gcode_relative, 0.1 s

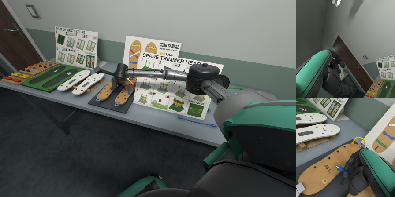R 660 -126 47, 14 26 -96, 94 -33 5, 0, tips 17 38 107, 19 52 108, 7 45 62, -10 43 56, -22 42 51. L 476 232 586, 76 0 -66, -66 0 -76, 15, tips 17 -25 107, 17 -68 108, 7 -43 75, -10 -40 66, -21 -39 60. Base. Head -30 38. Camera 125 -43 458, 60 -40 -69, -50 -86 6

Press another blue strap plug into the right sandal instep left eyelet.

T1 G91 G1 X-0.1 Y1.9 Z0.3 A-0.2 B0.3 C-0.6 S0.0
T2 G91 G1 X0.0 Y0.0 Z0.0 A0.0 B0.0 C0.0 S15.3
